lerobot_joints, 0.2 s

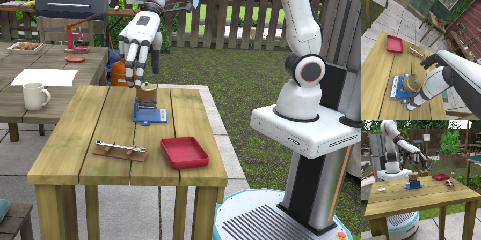R joints 32 14 94 19 74 -105, 605 -178 140, 0 0 -100, 80 60 1, 136, tips 22 -15 175, 33 148 177, 9 142 178, -14 57 94, -30 56 84. Torso joints 421. Base. Camera 1139 784 477, -53 -75 -40, -83 55 6
{"j1.pos": 31.6, "j2.pos": 14.4, "j3.pos": 94.0, "j4.pos": 19.0, "j5.pos": 73.7, "j6.pos": -105.3, "grip.pos": 100, "thumb_x.pos": 21.9, "thumb_y.pos": -15.1, "thumb_z.pos": 175.4, "index_x.pos": 32.9, "index_y.pos": 148.0, "index_z.pos": 177.2, "middle_x.pos": 8.9, "middle_y.pos": 142.0, "middle_z.pos": 178.1, "ring_x.pos": -14.1, "ring_y.pos": 57.1, "ring_z.pos": 93.9, "little_x.pos": -30.2, "little_y.pos": 55.6, "little_z.pos": 84.2, "t1.pos": 421.1, "forward.pos": 0.0, "left.pos": 0.0, "turn_left.pos": 0.0}

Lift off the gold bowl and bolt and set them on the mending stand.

{"j1.pos": 31.5, "j2.pos": 14.3, "j3.pos": 94.4, "j4.pos": 19.2, "j5.pos": 73.2, "j6.pos": -104.8, "grip.pos": 97, "thumb_x.pos": 20.9, "thumb_y.pos": -8.1, "thumb_z.pos": 176.4, "index_x.pos": 33.9, "index_y.pos": 141.9, "index_z.pos": 178.2, "middle_x.pos": 8.9, "middle_y.pos": 135.0, "middle_z.pos": 178.1, "ring_x.pos": -14.2, "ring_y.pos": 57.2, "ring_z.pos": 93.9, "little_x.pos": -29.9, "little_y.pos": 55.8, "little_z.pos": 84.1, "t1.pos": 421.1, "forward.pos": 0.0, "left.pos": -0.1, "turn_left.pos": 0.0}
